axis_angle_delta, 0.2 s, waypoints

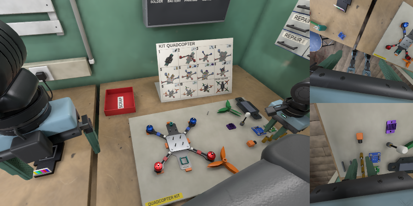R 279 -584 897, 0 0 -100, 100 -6 0, 24. L 359 68 1097, 0 0 -100, 0 -100 0, 110. Base. Head -25 43. Camera 164 -35 1369, 66 -31 -68, -42 -91 0

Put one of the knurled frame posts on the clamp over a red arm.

right position: 0.0 0.0 -0.9; rotation: -0.38 -0.15 -0.91 0.1
left position: 0.0 0.0 -0.1; rotation: 0.28 0.83 -0.48 0.2
base: 0.0 -0.1 0.0
